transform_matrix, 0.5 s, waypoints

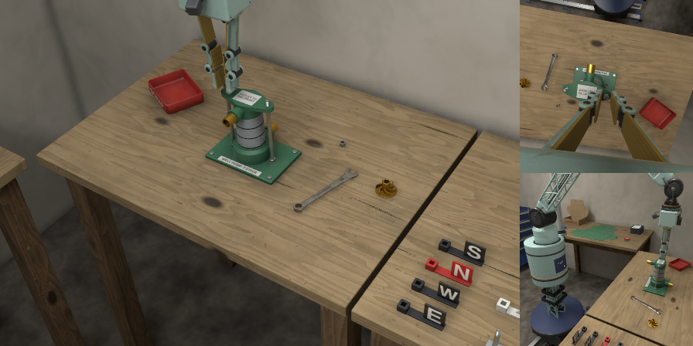R 860 62 189, 0 0 -100, -2 100 0, 22. Camera -50 -753 997, 58 48 -66, 58 -81 -8
matrix: -1.000 -0.025 -0.001 0.860 -0.025 1.000 0.001 0.062 0.001 0.002 -1.000 0.189; gripper: 0.022

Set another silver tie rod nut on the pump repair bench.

matrix: -0.700 0.714 0.000 0.860 0.714 0.700 0.001 0.062 0.000 0.001 -1.000 0.189
